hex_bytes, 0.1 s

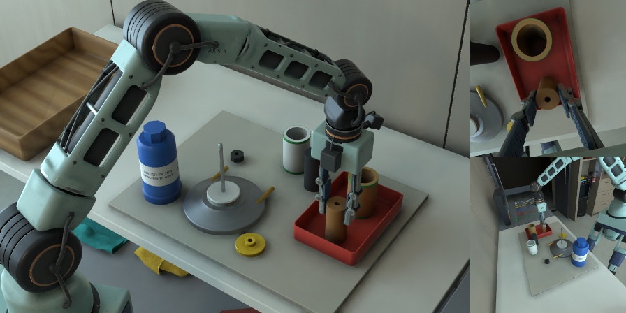R 156 1021 1086, -1 100 0, 81 1 -58, 41. Base. Camera 1116, -2 63 77, 100 4 0

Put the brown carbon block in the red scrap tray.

80080080080080080088A800800800
